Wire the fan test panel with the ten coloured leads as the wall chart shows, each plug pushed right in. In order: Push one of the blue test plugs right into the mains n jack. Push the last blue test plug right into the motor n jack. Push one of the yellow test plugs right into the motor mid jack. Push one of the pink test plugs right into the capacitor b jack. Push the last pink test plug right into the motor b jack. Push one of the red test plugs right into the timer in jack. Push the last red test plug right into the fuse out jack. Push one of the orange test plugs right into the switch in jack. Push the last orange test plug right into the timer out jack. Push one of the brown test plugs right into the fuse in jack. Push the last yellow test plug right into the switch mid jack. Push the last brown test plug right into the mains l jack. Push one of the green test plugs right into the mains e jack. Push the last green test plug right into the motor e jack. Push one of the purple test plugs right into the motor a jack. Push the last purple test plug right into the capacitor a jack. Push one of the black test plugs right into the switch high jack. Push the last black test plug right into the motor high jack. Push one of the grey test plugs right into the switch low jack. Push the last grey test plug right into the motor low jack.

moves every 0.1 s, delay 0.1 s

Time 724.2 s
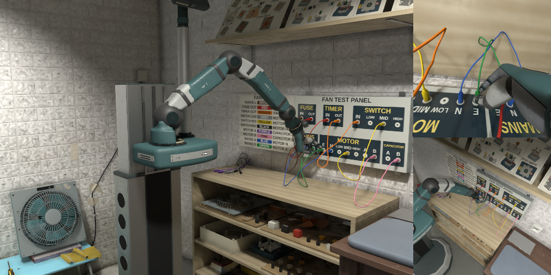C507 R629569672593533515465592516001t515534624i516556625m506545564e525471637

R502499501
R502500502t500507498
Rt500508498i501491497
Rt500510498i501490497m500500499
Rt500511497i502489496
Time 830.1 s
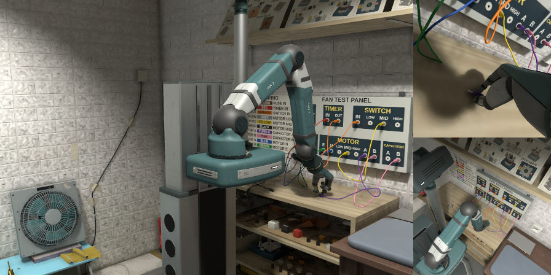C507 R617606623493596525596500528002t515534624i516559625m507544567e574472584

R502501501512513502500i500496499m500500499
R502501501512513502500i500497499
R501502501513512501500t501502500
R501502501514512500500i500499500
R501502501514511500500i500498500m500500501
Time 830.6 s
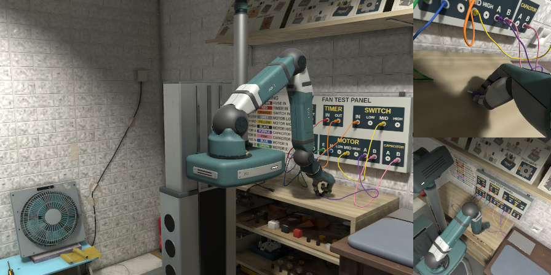C507 R618606624498588548600500504001t515535624i516558625m507544566e576475585

R501503501514510500500t500503499i500497499
R501503501515509499500t500503499i501495499m499500500
R501503501516509498500t500504498i501495498m500500498
R501503502516508498500t500505498i501494498
R501504502516507497500t500506498m500501498
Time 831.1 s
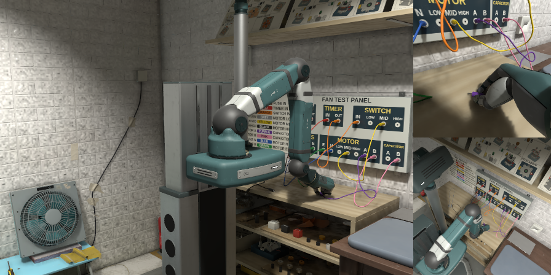C507 R619607626510571570599500485001t516535623i516557625m506544565e580483588

R502504502516506496500m500501498
R501504502515505496500t500505499i501496499
R501503501510503498500t500502500i500499500m500499500
Rt499500500i500499500m500499501
R500501499t499500500i500499500
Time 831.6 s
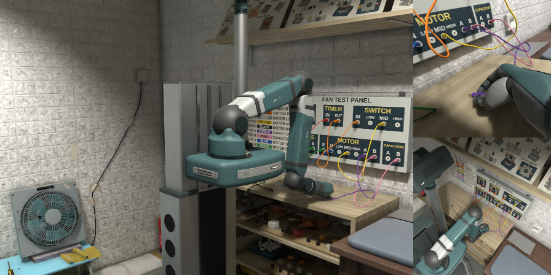C507 R620607627520552583597500476001t516535624i516558625m507545564e584494591

R500501497500500500500m500500501
Rt499502500m500499510
Rt499506498i500495498m500499507
Rt500508498i501493498m500500501
Rm500500497
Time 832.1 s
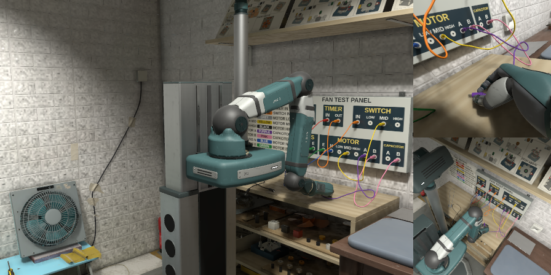C507 R620607627520551583597500476000t516535624i516558625m507543571e585495591

Ri501493498m500500497
Rt499507498m500500497
Rm500500497
hold
Rm500500497
R499498499t500511496i502489496m500501498
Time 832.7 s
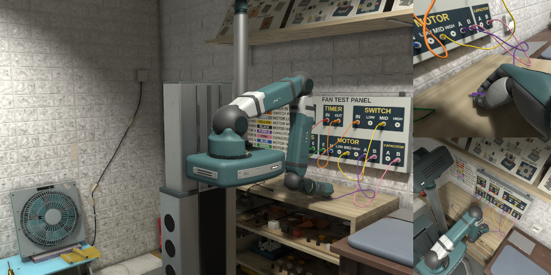C507 R620607627520551583597500476000t516535624i516557625m507543566e585495591

R499493498t500512496i502488496
R500487497500500499500t500510497i501490496m500501499
R500483497t500506499i500494498
R499486499500500500500t500504499i500496499
R500493500i501496499
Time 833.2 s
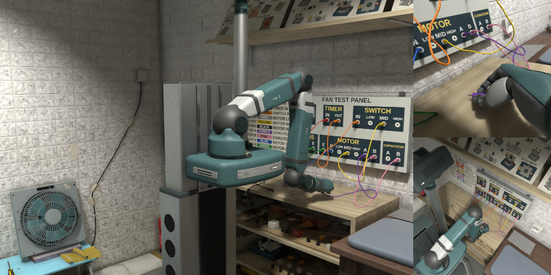C507 R620602626521551583597500476000t515535624i516557625m507545563e583490589

R500498500m500500501
Rt501506498i501494498
hold
R499496496500501502500
R499488490501503504500
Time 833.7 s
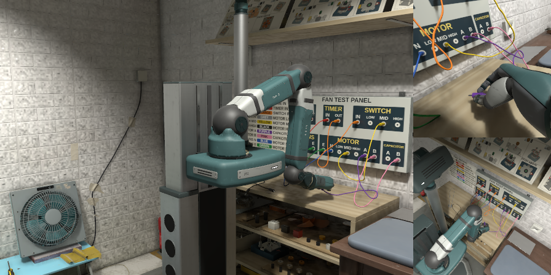C507 R620601625521551583597500476001t515535624i516557625m507545564e583488589

R501479484501505506500
R505471481501507509500
R508468480502509511500
R510469478504511512500
R512472477505512512500
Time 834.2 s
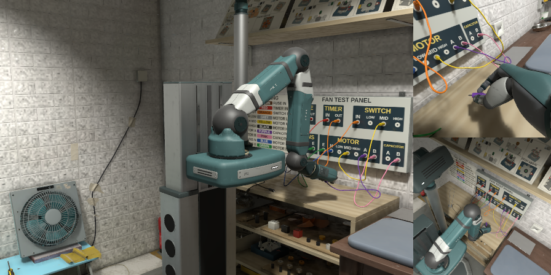C507 R621589617523552582593514465001t515535624i516557625m507545564e577472580

R512477476506513511500t501508498i501493498m500500499
R510480474507514510500t501506499i501494499
R507482472507514510500
R503484473506513509500i501494498
R500487476505510507500m499500501
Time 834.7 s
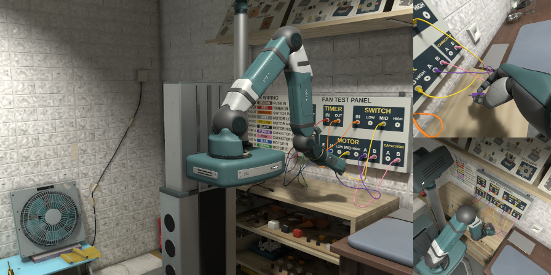C507 R627576604533548581577537447001t516536624i516558626m507545563e567457567

R498490479503508505500
R498491481503508505500
R499489480505510506500
R503486478506512507500
R512487480507514508500
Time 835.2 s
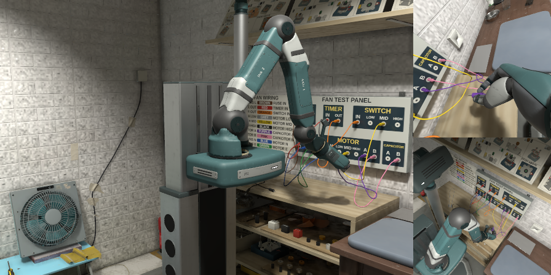C507 R627570593542545579561550439001t516535624i516557625m506545564e559450560

R524490485508515508500
R534493490509515507500t502508498i501493498
R539495494510515506500t502509497i501492497m500500499
R542497499510514506500t501511496i501490496
R545499506509512506500t501512496i502488496
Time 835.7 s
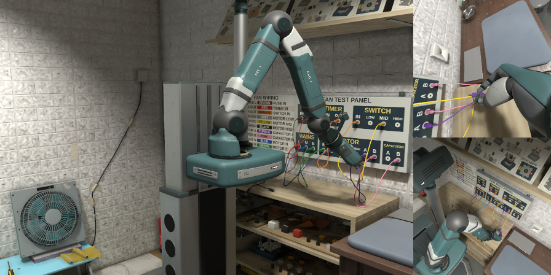C507 R641565586557539572536567435000t516536624i516557625m506545564e558449556

R542503517508508504500t501513495i502487495
R537507529507504501500t501514495
R532509537506501500500i502487495
R530510540505499500500
R527509537504498499500
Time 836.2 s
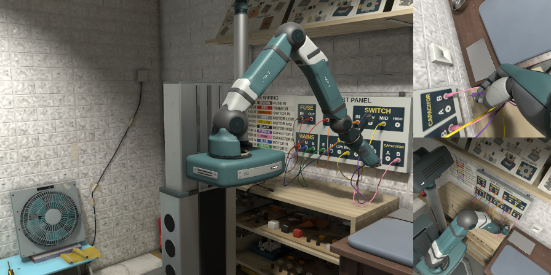C507 R662567597563533570523578443000t516537624i516557625m506545563e570458562

R523507532502497499500
R517505525
R511502517500498500500
R506501509t501511496i502489496
Rt500507498i501493498
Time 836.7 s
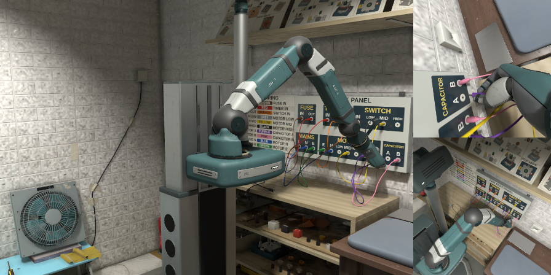C507 R674570613561530573525580446000t516537624i516557625m506545563e577467569

Rt500505498i501495498
hold
hold
R501499500497497499500m500500501
R503498500494494499500
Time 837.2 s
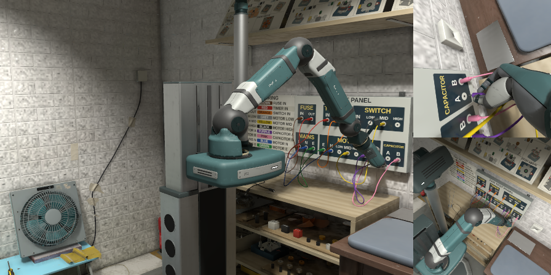C507 R674570614560530574526580446000t516536624i516557625m506545563e578468569

R503497499493494499500
R503497499493494499500
R503497500493493499500
R504498500493493499500
R504498500494494499500
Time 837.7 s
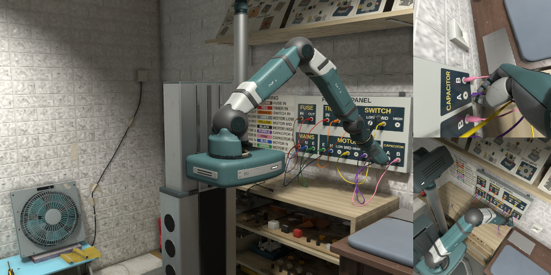C507 R676569614552538576534573440000t516536624i516557625m506545564e578467569

R503497500494494499500
R502498500496496499500
R502499501
hold
R501500501
